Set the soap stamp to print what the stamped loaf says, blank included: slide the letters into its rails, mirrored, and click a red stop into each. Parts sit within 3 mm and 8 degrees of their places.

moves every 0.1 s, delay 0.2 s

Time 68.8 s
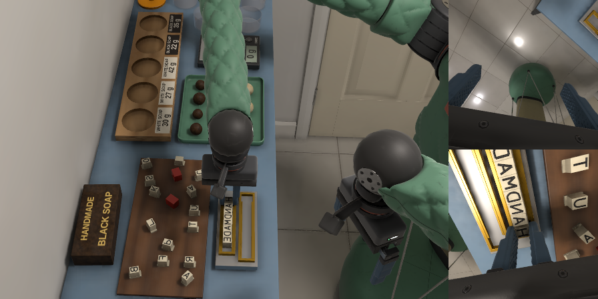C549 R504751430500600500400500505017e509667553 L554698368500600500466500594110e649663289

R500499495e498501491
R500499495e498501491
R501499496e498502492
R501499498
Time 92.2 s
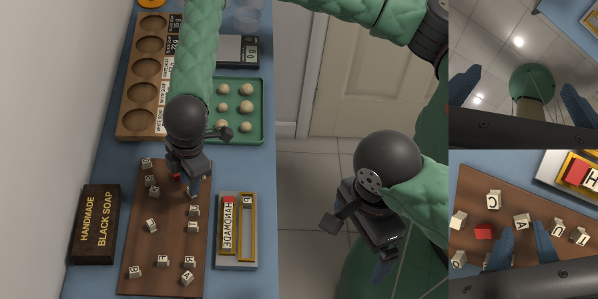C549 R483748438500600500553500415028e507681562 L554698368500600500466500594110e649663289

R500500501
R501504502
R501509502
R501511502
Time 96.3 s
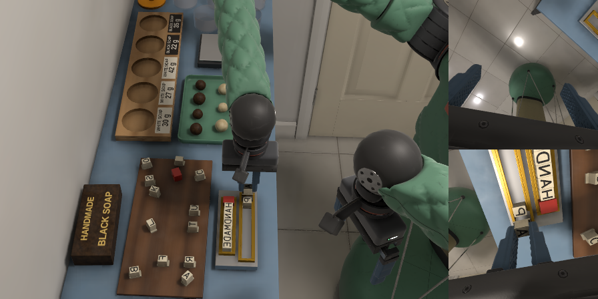C549 R514744434500600500400500505017e512662558 L554698368500600500466500594110e649663289

R500502502
R501504501500501500500
R501505501
R501505501
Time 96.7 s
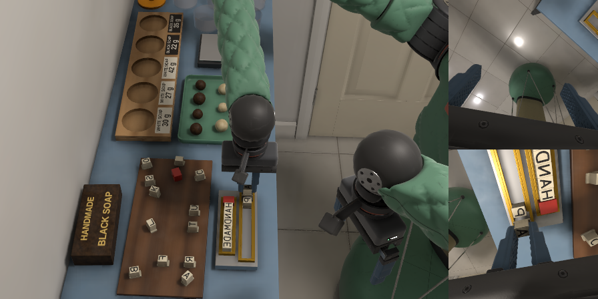C549 R514745434500600500400500505017e512662558 L554698368500600500466500594110e649663289

R501505501
R501504501
R500504501
R500504501
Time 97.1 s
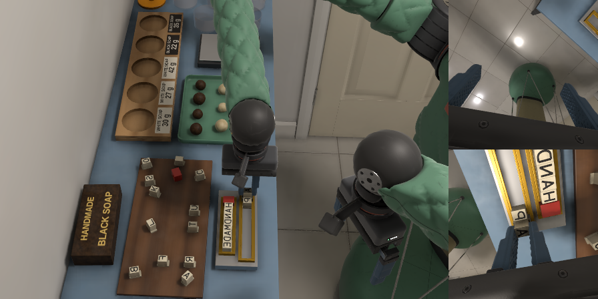C549 R514748434500600500400500506017e511664557 L554698368500600500466500594110e649663289

R500505501
R501504501
R501502500
R501500499
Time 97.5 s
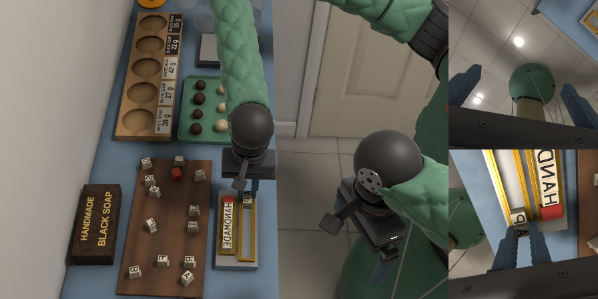C549 R514750434500600500400500506017e511665557 L554698368500600500466500594110e649663289

R500500497e498501492
R500500495
R501500495
R501500495
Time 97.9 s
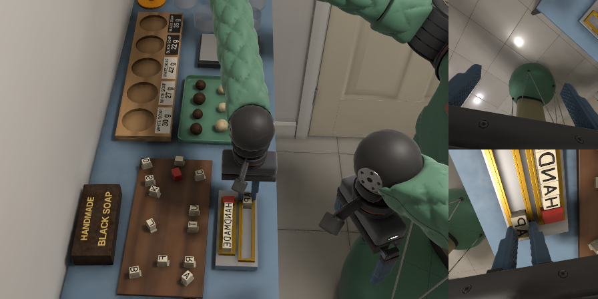C549 R514751433500600500400500506017e511664555 L554698368500600500466500594110e649663289

R500500495
R500500495
R500500496499500500511
R501500498
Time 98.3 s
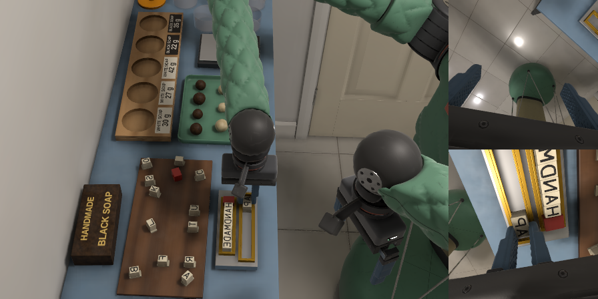C549 R514751430500600500400500506017e510664553 L554698368500600500466500594110e649663289

hold
hold
hold
hold
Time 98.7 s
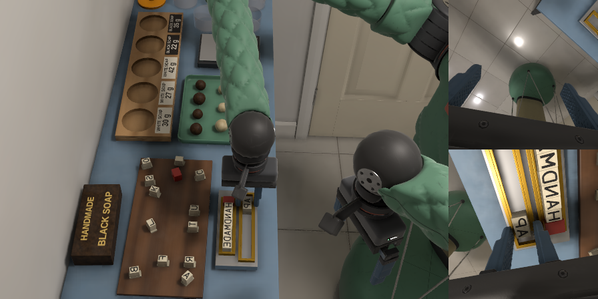C549 R514751429500600500400500505028e510664552 L553698368500600500466500594110e649663289

R500488501
R499479501
R495481504500499500500
R489489508500498500500
R479496512500496500500e500505509
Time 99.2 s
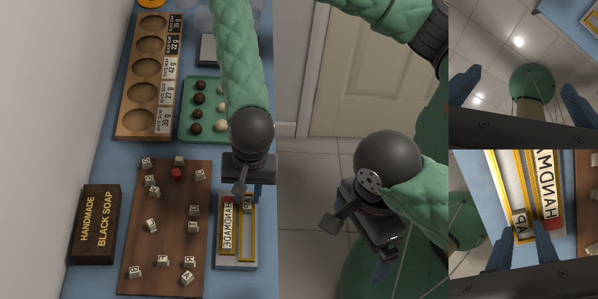C549 R513746430500600500400500505028e511662554 L554698368500600500466500594110e649663289

R469498517500494500500
R461499521500493500500
R459499523500492500500
R458499523500492500500
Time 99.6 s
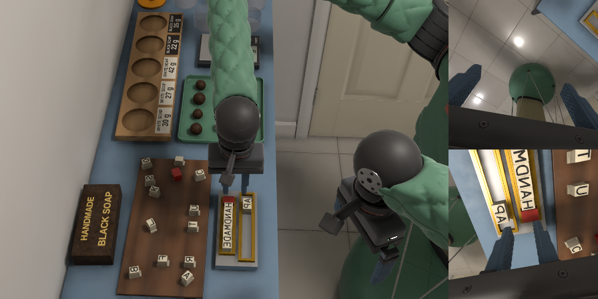C549 R503744435500600500400500498028e512665561 L553698368500600500466500594110e649663289

R456498524500492501500e500511513
R457499524500492501500e500509510
R457499523500492500500e499511508
R456499523500492500500e498512506
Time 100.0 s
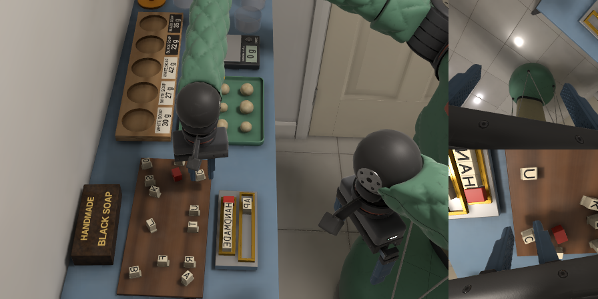C549 R485744445500600500401500487028e513669568 L553698368500600500466500594110e649663289

R457499523500492501500
R461498522500492501500
R465500520500493501500
R475506514500495501500
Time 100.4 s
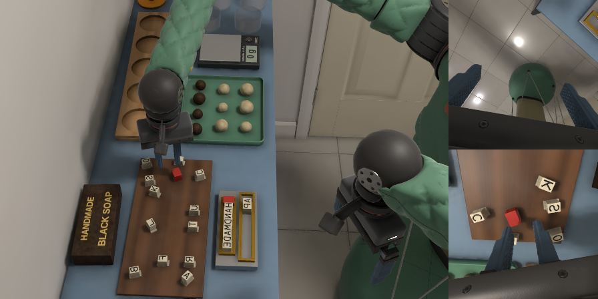C549 R466744455500600500403500475028e513673573 L553698368500600500466500594110e649663289

R484511509500497500500
R493508504
R499502501
hold
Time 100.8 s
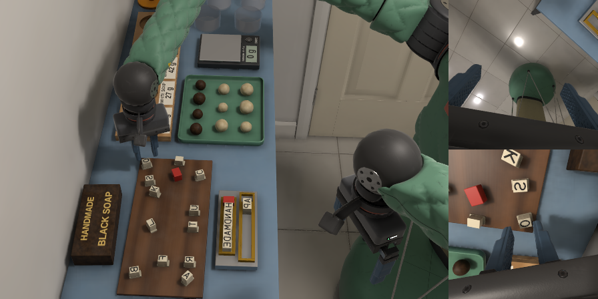C549 R456748461501600500405501469028e513676574 L553698368500600500466500594110e649663289

hold
hold
hold
R501499500
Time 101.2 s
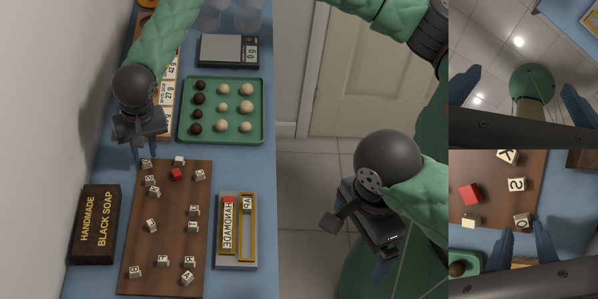C549 R456748461500600500405500469028e513676574 L553698368500600500466500594110e649663289

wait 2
R501498500
hold
R501499501
R501504501
R502508500500499500500
R502511500e496505492
R501509500
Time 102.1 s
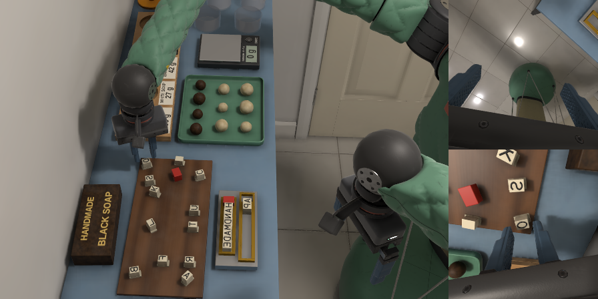C549 R457749461500600500405500469028e512677574 L554698368500600500466500594110e649663289

R501504501
R501501501
hold
R501499501500500501472
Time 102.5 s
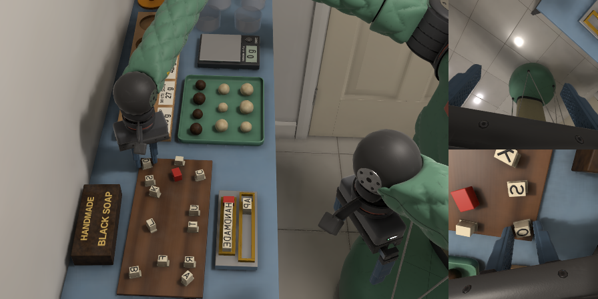C549 R457753460501600500405500468028e512677573 L553698368500600500466500594110e649663289

hold
R501498501500500500500
hold
hold
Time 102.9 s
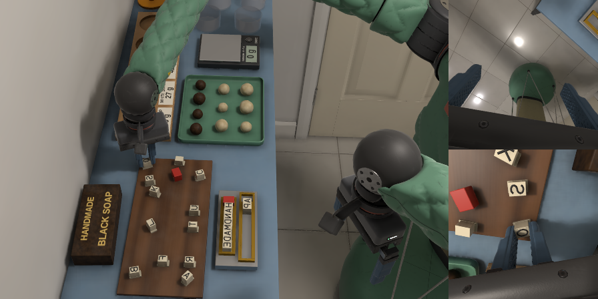C549 R457753460500600500405500468017e512677573 L553698368500600500466500594110e649663289

hold
R500486501
R501474500
R507470498500501500500
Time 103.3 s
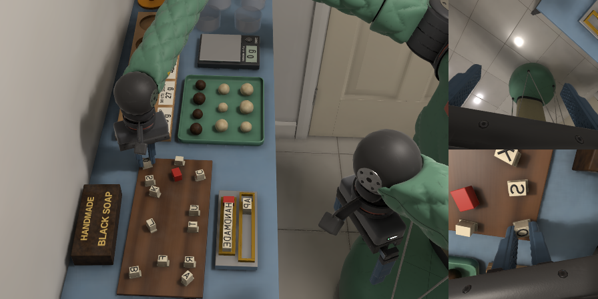C549 R457751460500600500405500468017e512677573 L553698368500600500466500594110e649663289

R514475496500502500500
R523482491500504500500
R531491487500506500500e499492491
R538496484500507500500e499492490
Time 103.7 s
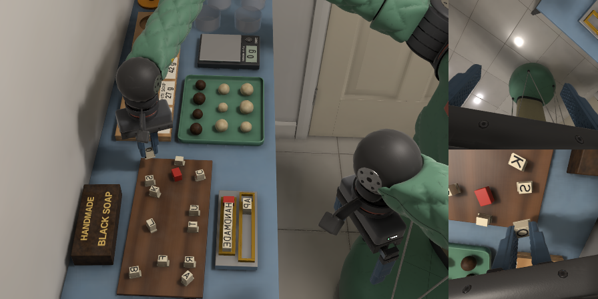C549 R462741458500600500404500471017e514673574 L554698368500600500466500594110e649663289

R542497483500508500500e498494488
R545499483500509499500e498495488
R545498482500508499500
R545498482500508500500
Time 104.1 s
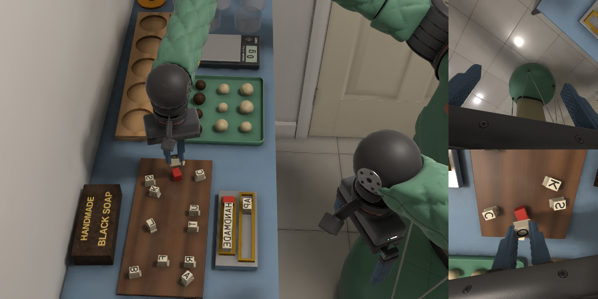C549 R479741450500600500402500482017e514668571 L554698368500600500466500594110e649663289

R546498482500508500500
R544499483499508499500
R544499482499508499500e497492480
R540499484500508500500
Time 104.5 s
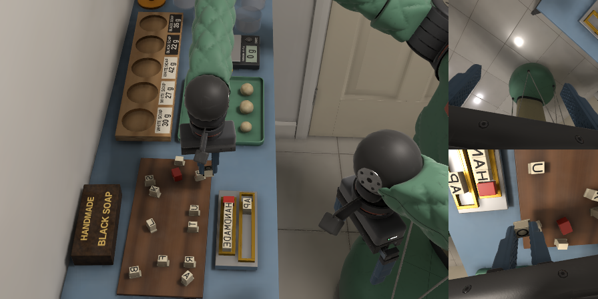C549 R498740442500600500400500494017e513665566 L554698368500600500466500594110e649663289

R536499487500507500500
R527501490500505500500
R517504494500503499500
R508507498
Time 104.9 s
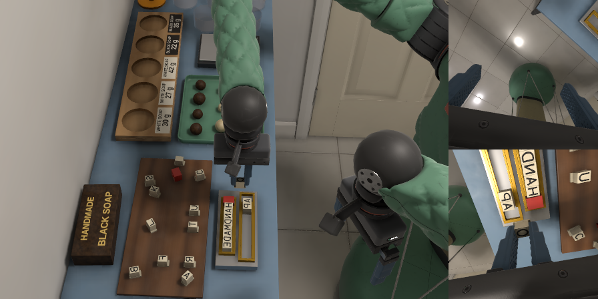C549 R512741435500600500400500504017e513660559 L554698368500600500466500594110e649663289

R503509501
hold
hold
hold
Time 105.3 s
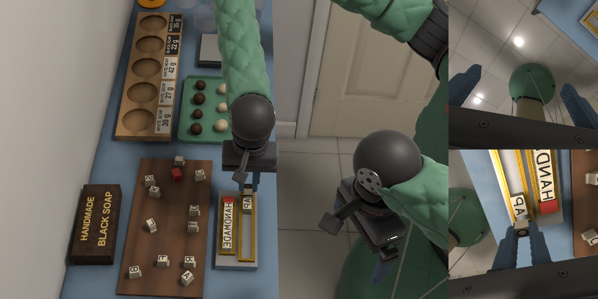C549 R514744434501600500400501505017e512662558 L553698368500600500466500594110e649663289

R501499501
hold
hold
R500499502
R500499502
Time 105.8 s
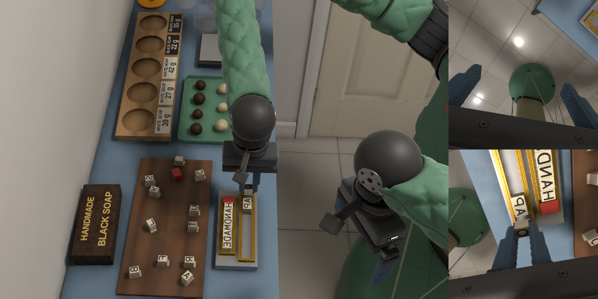C549 R514744434501600500400500505017e512662557 L554698368500600500466500594110e649663289

R500499502
hold
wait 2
R501501501
R501504501
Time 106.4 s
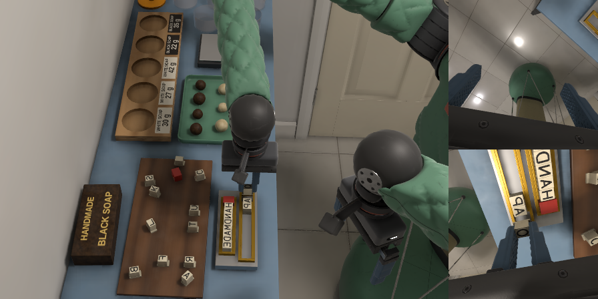C549 R514744434501600500400501505017e512662558 L554698368500600500466500594110e649663289

R500505501
R500505501499500501500
R501504501
R501504501e498502495
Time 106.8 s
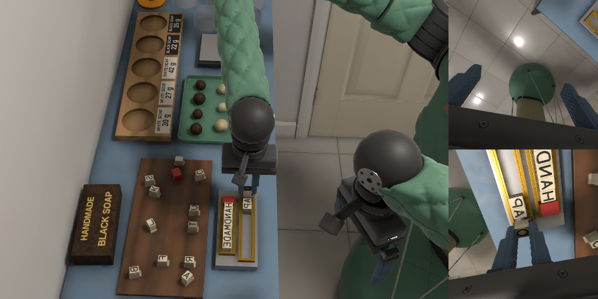C549 R514747434500600500400500505017e512663558 L553698368500600500466500594110e649663289

R501504501
R501504501
R500505502
R500505501
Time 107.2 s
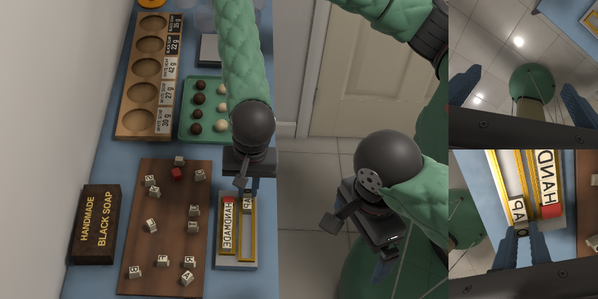C549 R514749434500600500400500505017e511663557 L554698368500600500466500594110e649663289

R500503500
R501500499
R501499497
R501499496
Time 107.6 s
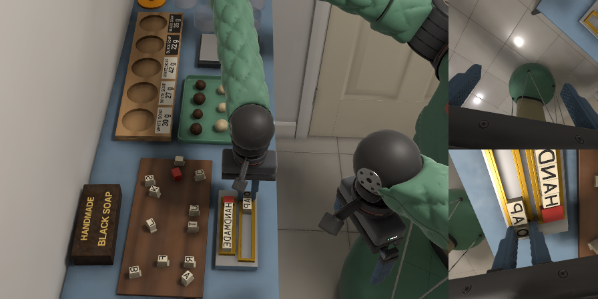C549 R514751434500600500400500505017e511664557 L553698368500600500466500594110e649663289

R500499495
R500499495
R501499495
R501499495
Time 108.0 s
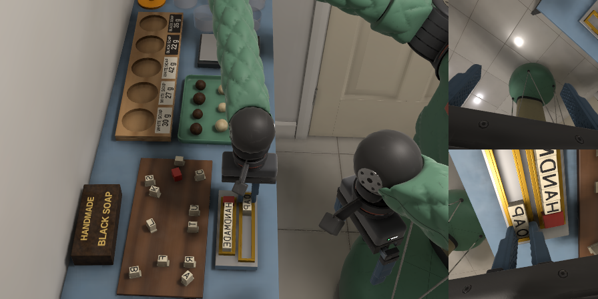C549 R514751431500600500400500505017e510664554 L554698368500600500466500594110e649663289

R500499495500500500511
hold
hold
hold
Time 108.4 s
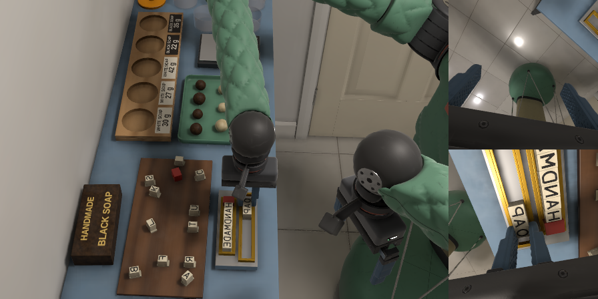C549 R514751429500600500400500505028e510664552 L554698368500600500466500594110e649663289

hold
R501498501
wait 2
R501497501
R501489502
R499480502
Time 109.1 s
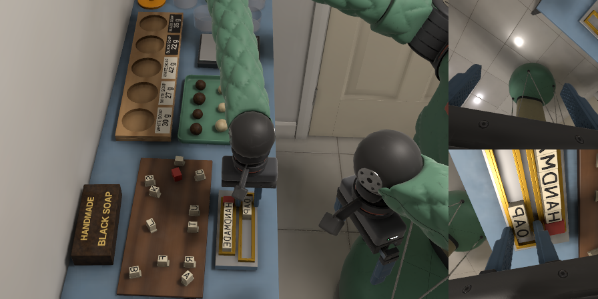C549 R514751429500600500400500505028e510664552 L554698368500600500466500594110e649663289

R494482503
R488490505500499500500
R476496509500497500500e499506505
R465498512500496500500e499508508
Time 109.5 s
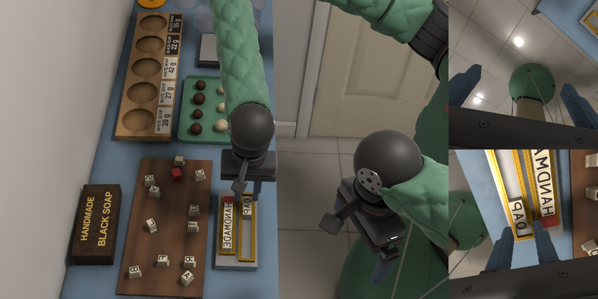C549 R512745430500600500400500505028e511662554 L554698368500600500466500594110e649663289

R458499515500495500500e498511509
R453499516500495500500e497514509
R451498517500494500500e497514508
R451499516500494500500e497513505
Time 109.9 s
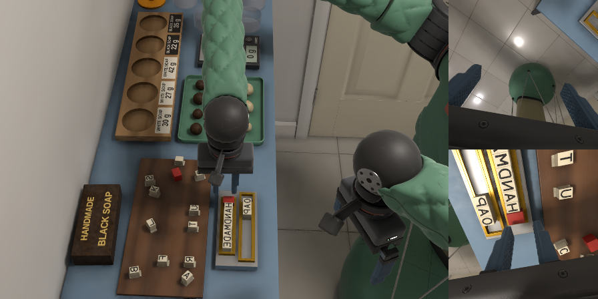C549 R497744435500600500400500499028e511665560 L553698368500600500466500594110e649663289

R451499516500495501500e497511503
R452499516500495501500
R456498515500495501500
R461500514500495501500
